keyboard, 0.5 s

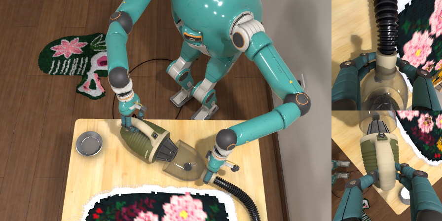R -112 1175 501, 19 92 -33, -57 -17 -81, 16, tips 0 -17 144, 12 18 146, -12 16 146. L 165 1282 328, -16 94 -30, -49 -34 -81, 34, tips 0 24 145, 12 -27 146, -12 -27 146. Camera 1354, 0 90 43, 100 0 0

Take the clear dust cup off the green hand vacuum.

R> x15 L> d32 f9 s49 i3 j5 x15 thumb 0 3 2 index 0 -2 1 middle 0 -2 1
